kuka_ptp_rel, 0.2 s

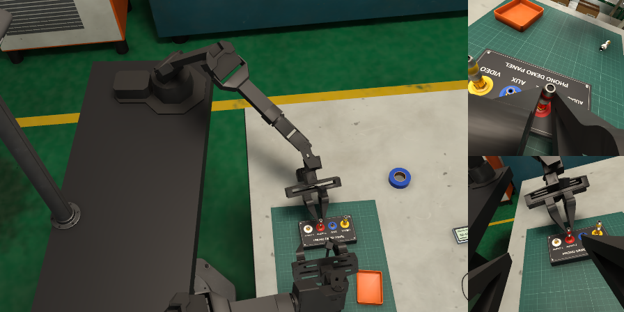R joints 17 34 72 61 77 79, 507 -152 183, -17 84 -52, 98 20 -1, 66. L joints 38 48 68 61 33 100, 522 -14 58, 21 -76 -61, -96 -27 0, 9. Camera 458 -802 1546, -10 55 -83, 99 6 -8

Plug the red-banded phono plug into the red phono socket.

R: GRIP(65.5)
L: PTP_REL {A1 0.01, A2 0.00, A3 -0.01, A4 -0.03, A5 0.00, A6 -0.30}
L: GRIP(0.0)
